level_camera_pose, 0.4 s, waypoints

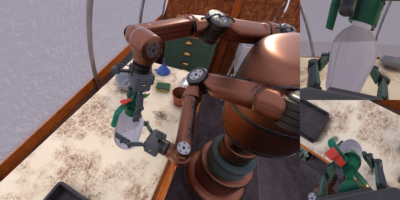R -75 471 404, -23 97 -11, -32 3 95, 92. L -116 588 398, -86 -6 50, 48 21 85, 117. Camera 737, -1 72 69, 100 1 0
R481618351477597489468503595092 L471647350414494550548521585117

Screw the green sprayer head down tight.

R481617351 L471646350414494550548521585107
